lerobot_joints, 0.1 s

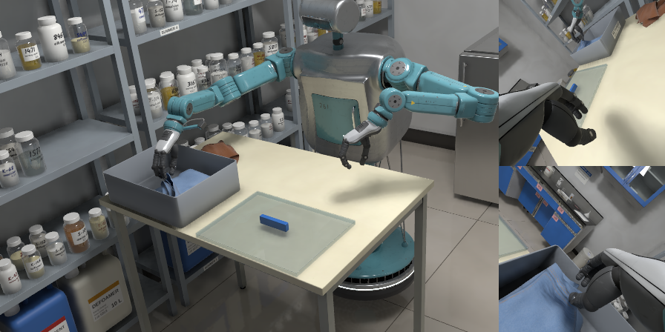R joints 94 19 -57 41 55 -54 8, 800 -227 138, 19 3 -98, 97 16 19, 25, tips 15 27 124, 21 69 125, 4 66 125. L joints 59 78 -38 133 78 -62 17, 457 258 132, 7 -5 -100, -81 58 -8, 33, tips 15 -23 125, 21 -71 126, 4 -71 126. Torso joints 200. Base. Camera 1858 1116 953, -66 -61 -44, -63 76 -12
{"right_j1.pos": 93.8, "right_j2.pos": 19.3, "right_j3.pos": -57.2, "right_j4.pos": 41.0, "right_j5.pos": 55.3, "right_j6.pos": -54.1, "right_j7.pos": 8.1, "right_grip.pos": 26, "right_thumb_x.pos": 15.2, "right_thumb_y.pos": 27.4, "right_thumb_z.pos": 123.9, "right_index_x.pos": 21.2, "right_index_y.pos": 69.2, "right_index_z.pos": 125.3, "right_middle_x.pos": 3.8, "right_middle_y.pos": 65.7, "right_middle_z.pos": 125.1, "left_j1.pos": 59.0, "left_j2.pos": 78.4, "left_j3.pos": -37.6, "left_j4.pos": 133.0, "left_j5.pos": 78.5, "left_j6.pos": -61.6, "left_j7.pos": 16.9, "left_grip.pos": 34, "left_thumb_x.pos": 14.7, "left_thumb_y.pos": -23.0, "left_thumb_z.pos": 124.7, "left_index_x.pos": 21.4, "left_index_y.pos": -70.7, "left_index_z.pos": 125.6, "left_middle_x.pos": 3.9, "left_middle_y.pos": -70.6, "left_middle_z.pos": 125.8, "t1.pos": 200.3, "forward.pos": 0.0, "left.pos": 0.0, "turn_left.pos": 0.0}

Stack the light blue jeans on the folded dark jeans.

{"right_j1.pos": 94.4, "right_j2.pos": 21.4, "right_j3.pos": -56.9, "right_j4.pos": 45.9, "right_j5.pos": 54.8, "right_j6.pos": -57.3, "right_j7.pos": 10.5, "right_grip.pos": 27, "right_thumb_x.pos": 15.0, "right_thumb_y.pos": 25.0, "right_thumb_z.pos": 123.9, "right_index_x.pos": 21.2, "right_index_y.pos": 68.8, "right_index_z.pos": 124.7, "right_middle_x.pos": 3.8, "right_middle_y.pos": 67.5, "right_middle_z.pos": 125.1, "left_j1.pos": 59.0, "left_j2.pos": 78.4, "left_j3.pos": -37.6, "left_j4.pos": 132.9, "left_j5.pos": 78.4, "left_j6.pos": -61.6, "left_j7.pos": 16.9, "left_grip.pos": 34, "left_thumb_x.pos": 15.0, "left_thumb_y.pos": -23.4, "left_thumb_z.pos": 124.7, "left_index_x.pos": 21.4, "left_index_y.pos": -70.7, "left_index_z.pos": 125.6, "left_middle_x.pos": 3.9, "left_middle_y.pos": -70.7, "left_middle_z.pos": 125.8, "t1.pos": 200.4, "forward.pos": 0.1, "left.pos": 0.0, "turn_left.pos": 0.0}
